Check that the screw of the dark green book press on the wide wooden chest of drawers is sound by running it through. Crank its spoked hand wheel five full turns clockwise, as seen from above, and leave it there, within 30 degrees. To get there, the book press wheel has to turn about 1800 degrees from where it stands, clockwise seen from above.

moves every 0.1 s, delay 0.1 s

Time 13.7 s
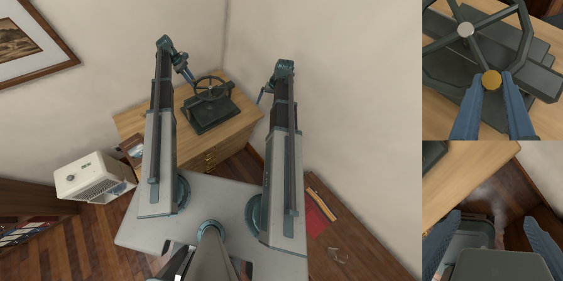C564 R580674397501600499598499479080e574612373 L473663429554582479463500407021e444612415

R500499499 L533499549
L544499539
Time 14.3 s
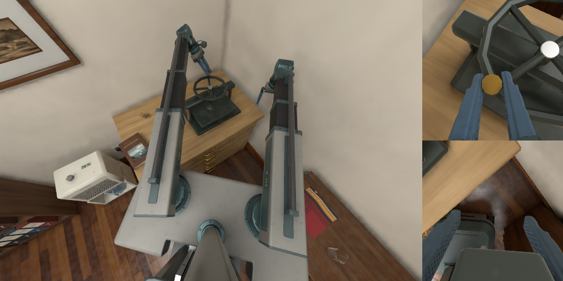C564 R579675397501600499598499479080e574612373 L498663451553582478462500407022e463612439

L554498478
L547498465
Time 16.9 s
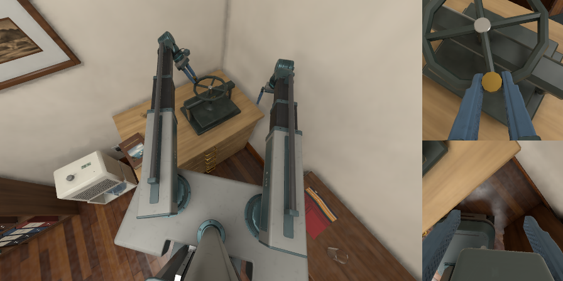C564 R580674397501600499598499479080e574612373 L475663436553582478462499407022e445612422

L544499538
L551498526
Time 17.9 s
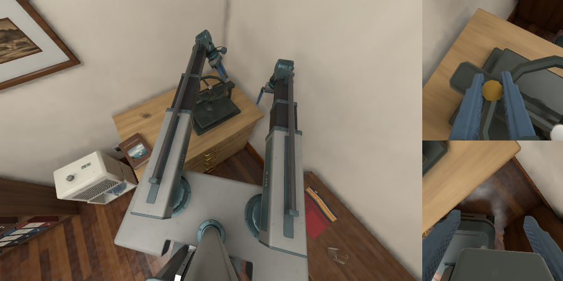C564 R579675396501600499598499479080e573612372 L522664435553582479463500407021e485612425

L495497440
L481497441
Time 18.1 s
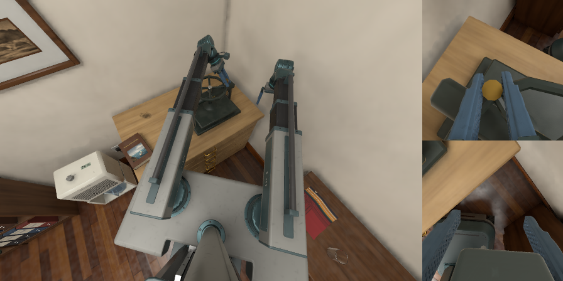C564 R579675396501600499598499479080e573612372 L524664424553582479463500407021e487612414

L469497447
R500498499 L458497456
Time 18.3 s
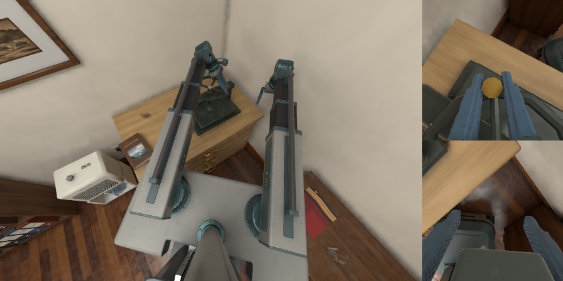C564 R579675396501600499598499479080e573612372 L520664412553582479463500407022e485612403

L451498466
L445498480
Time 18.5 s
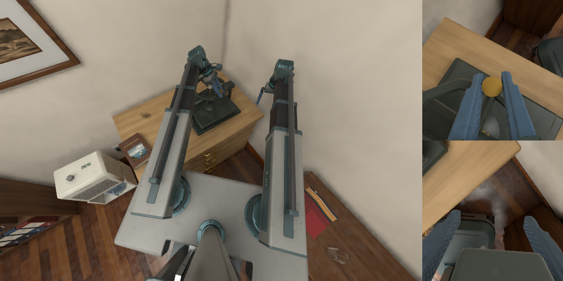C564 R579675396501600499598499479080e573612373 L511663404553582479463500407022e478612394

L442498492
L442499506
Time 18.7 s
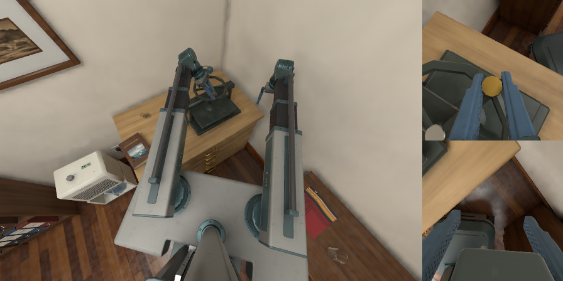C564 R579675396501600499598499479080e573612373 L500663401553582478463500407021e469612389

L445499518
L452499530
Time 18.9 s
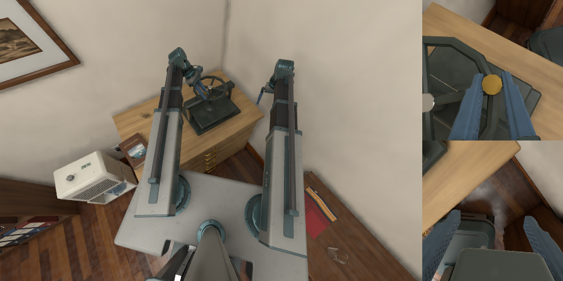C564 R579675396501600499598499479080e574612373 L489663403553582479463500407021e459612390

L460499540
L472499550
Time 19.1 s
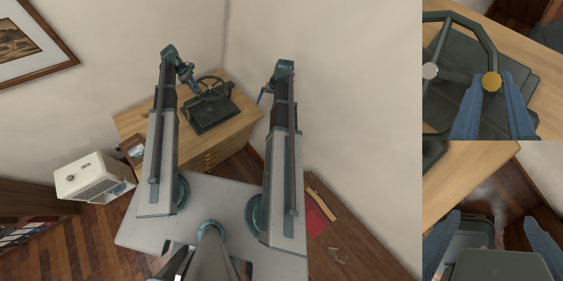C563 R579674397501600499598499479080e574612373 L479663409553582478463500407022e451612395

R500499500 L485499556
L501499559
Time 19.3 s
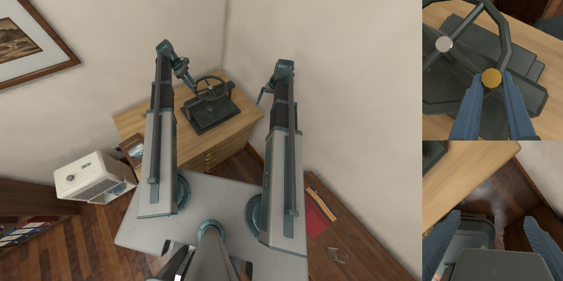C563 R580674397501600499598499479080e574612373 L473663419553582478462500407022e445612405

L514499558
L528499553
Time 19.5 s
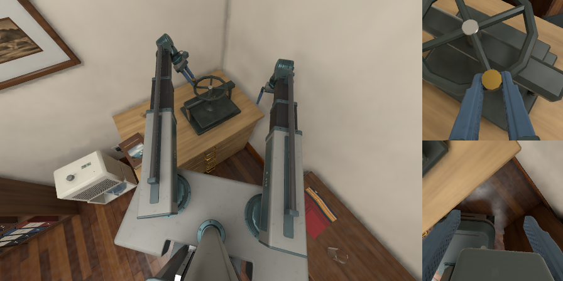C563 R580674397501600499598499479080e574612373 L473663431553582478463500407021e444612417

L538499546
R500499499 L547499535
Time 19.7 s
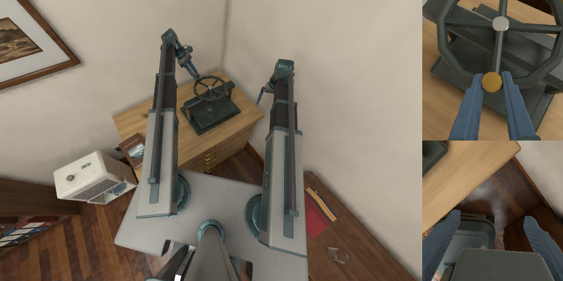C564 R579675397501600499598499479080e574612373 L479663442553582478463499407021e447612428

L553498524
L558498511
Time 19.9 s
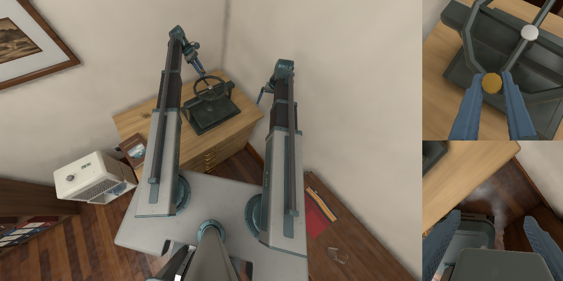C564 R579675397501600499598499479080e574612373 L488663449553582478462499407021e455612436

L559498499
L557498485
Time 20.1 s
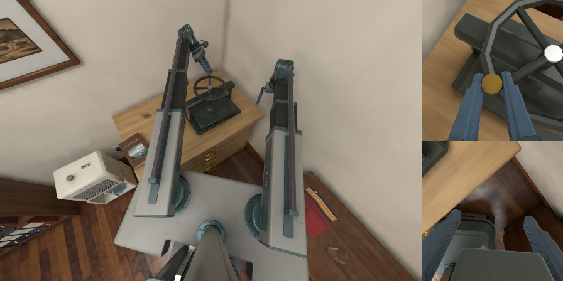C564 R579675397501600499598499479080e574612373 L500663451553582478462500407022e465612439

L551498475
L538498470
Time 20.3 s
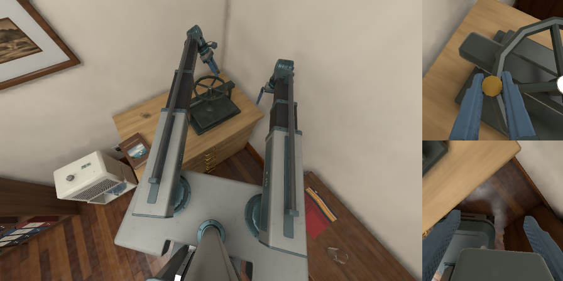C564 R579675397501600499598499479080e574612373 L511664447553582478463500407021e475612437

L526497470500500499538
L513497480
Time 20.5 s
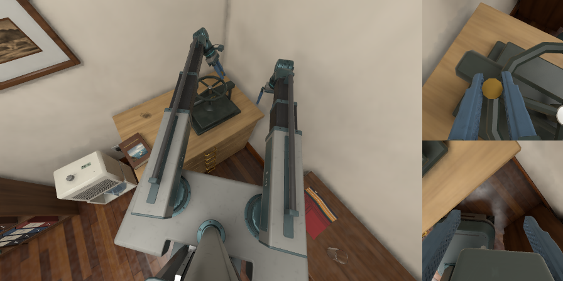C564 R579675397501600499598499479080e573612373 L518664442553582479463500407021e482612431

L503497490
hold
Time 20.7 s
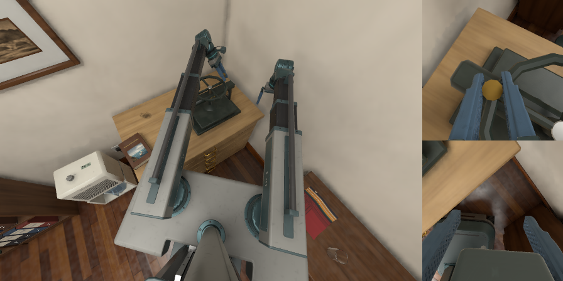C564 R579675396501600499598499479080e573612373 L520664439553582479463500407022e484612427

L499498498
hold
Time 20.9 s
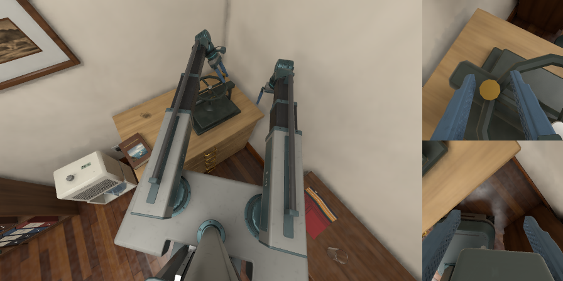C564 R579675397501600499598499479080e574612373 L520663438553582478463500407050e484612426

hold
hold
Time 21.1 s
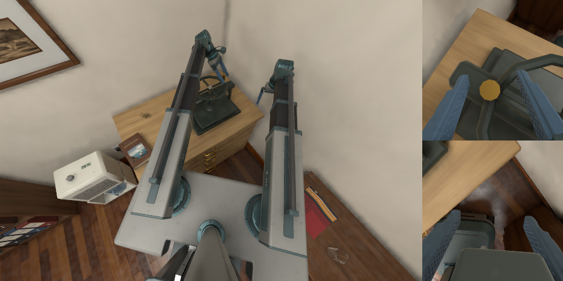C564 R579675397501600499598499479080e573612373 L520663438553582479463500407060e484612426

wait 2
R500496499 L500496499
R500491499e500493500 L500491499e500493499
R500483499e500485500 L500483498e500485499
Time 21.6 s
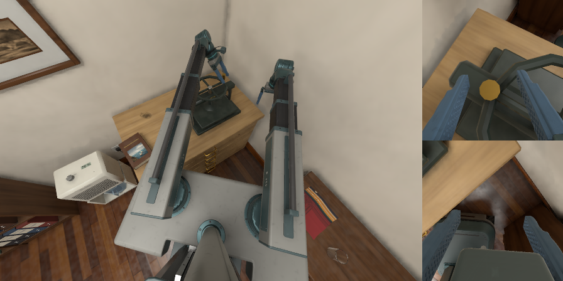C564 R579675397501600499598499479080e573612373 L520663438553582478463500407060e484612426

R500475499e500480500 L499475498e498480500
R500469499e500477500 L499469499e497477501
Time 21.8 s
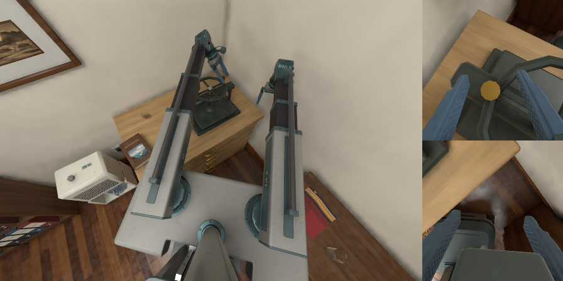C564 R579675397501600499598499479080e573612373 L520663438553582478463500407060e484612426

R500468499e500477500 L500468500e497477502
R500469499e500477500 L500470499e499477501
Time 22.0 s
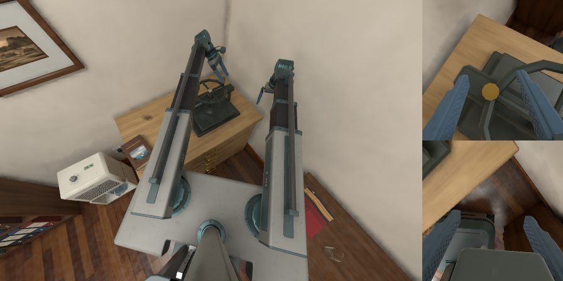C564 R579675397501600499598499479080e573612373 L520663438554581478463500407060e484612426

R500468499e500477500 L500471499e499477500
R500469499e500477500 L500472499e500477500
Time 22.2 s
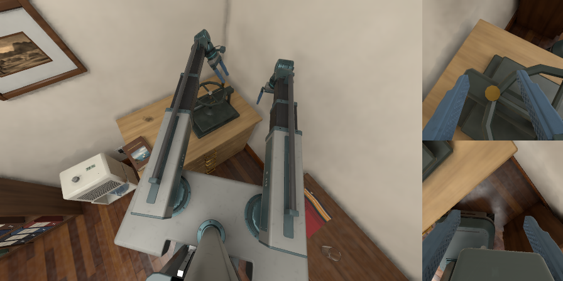C564 R579675397501600499598499479080e574612373 L520663438555581478463500407060e483612426

R500470499e500477500 L500473499e500477500
R500473499e500477500 L500476499e502477499
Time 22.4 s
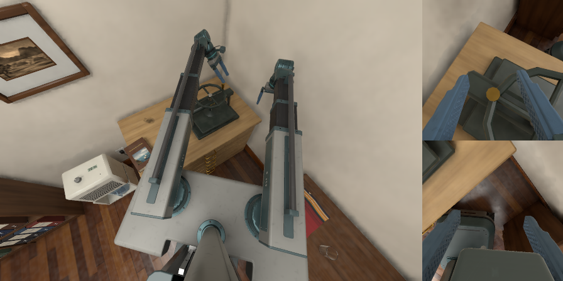C564 R579675397501600499598499479080e574612373 L520663438555581478463500407060e483612427

R500481499e500482500 L500483499e503482498
hold
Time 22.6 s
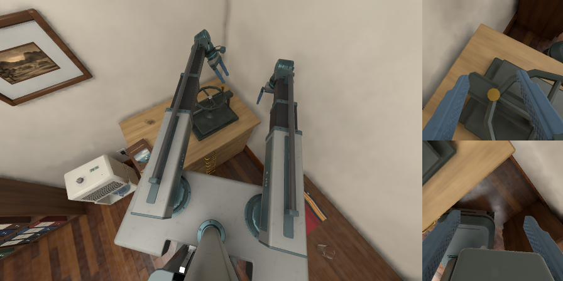C564 R579675397501600499598499479080e574612373 L520663438554581478463500407060e484612426

R500498499
hold
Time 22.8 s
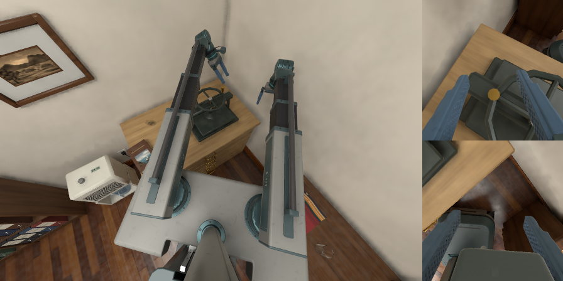C563 R579675397501600499598499479080e574612373 L520663438553582478463500407060e484612426

hold
hold
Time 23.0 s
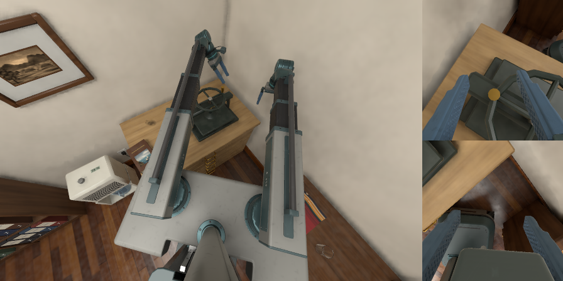C564 R579675396501600499598499479080e574612373 L520663438553582478463500407060e484612426

hold
hold
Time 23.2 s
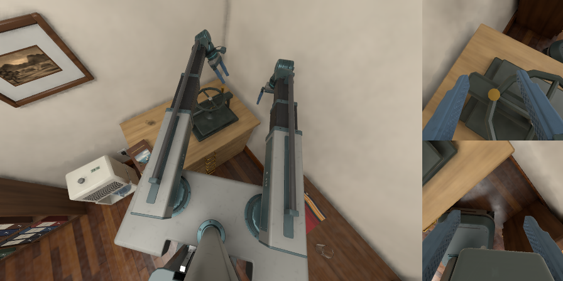C564 R579675396501600499598499479080e574612373 L520663438553582478463500407060e484612426

hold
hold
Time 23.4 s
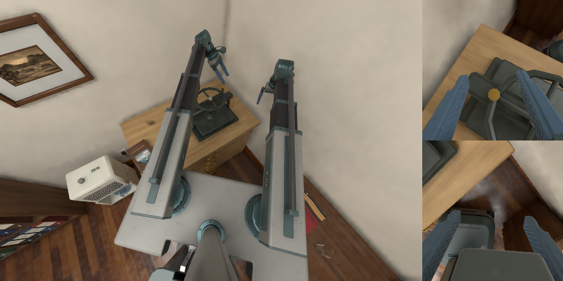C564 R579675396501600499598499479080e574612373 L520663438553582478463500407060e484612426

hold
hold
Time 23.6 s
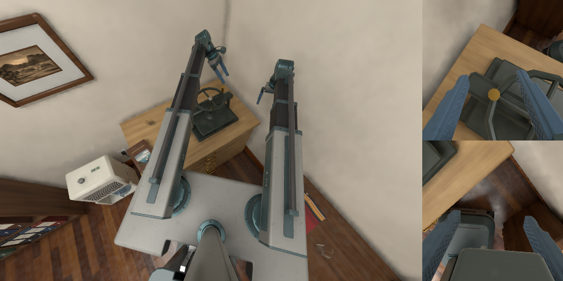C564 R579675396501600499598499479080e574612373 L520663438553582478463500407060e484612426

done
